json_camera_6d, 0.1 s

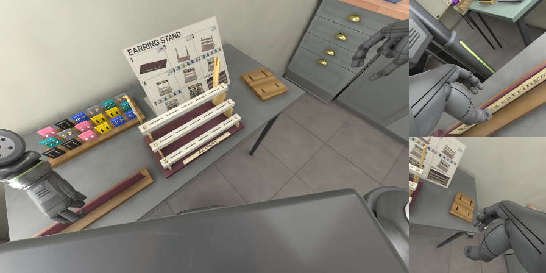R 352 -147 326, 0 51 86, -14 -85 50, 36, tips 13 15 104, 20 63 105, 5 63 105, -9 34 56, -18 32 50. L -334 181 389, 1 51 86, -64 -65 40, 36, tips 13 -15 104, 20 -63 105, 5 -63 105, -8 -33 55, -18 -33 50. Base. Camera 1298, 0 -51 -86
{"right": {"position": [0.352, -0.147, 0.326], "rotation": [-0.989, 0.123, -0.077, -0.145, -0.851, 0.504], "gripper": 0.036, "thumb": [0.013, 0.015, 0.104], "index": [0.020, 0.063, 0.105], "middle": [0.005, 0.063, 0.105], "ring": [-0.009, 0.034, 0.056], "little": [-0.018, 0.032, 0.050]}, "left": {"position": [-0.334, 0.181, 0.389], "rotation": [-0.764, 0.557, -0.325, -0.645, -0.654, 0.395], "gripper": 0.036, "thumb": [0.013, -0.015, 0.104], "index": [0.020, -0.063, 0.105], "middle": [0.005, -0.063, 0.105], "ring": [-0.008, -0.033, 0.055], "little": [-0.018, -0.033, 0.050]}, "base": [0.000, 0.000, 0.000]}

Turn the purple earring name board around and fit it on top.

{"right": {"position": [0.352, -0.147, 0.326], "rotation": [-0.989, 0.123, -0.079, -0.146, -0.850, 0.506], "gripper": 0.036, "thumb": [0.013, 0.014, 0.104], "index": [0.020, 0.064, 0.105], "middle": [0.005, 0.063, 0.105], "ring": [-0.008, 0.034, 0.055], "little": [-0.017, 0.032, 0.049]}, "left": {"position": [-0.334, 0.186, 0.395], "rotation": [-0.801, 0.515, -0.305, -0.598, -0.687, 0.413], "gripper": 0.036, "thumb": [0.013, -0.015, 0.104], "index": [0.020, -0.064, 0.105], "middle": [0.006, -0.063, 0.105], "ring": [-0.008, -0.033, 0.055], "little": [-0.018, -0.033, 0.049]}, "base": [0.000, 0.000, 0.000]}
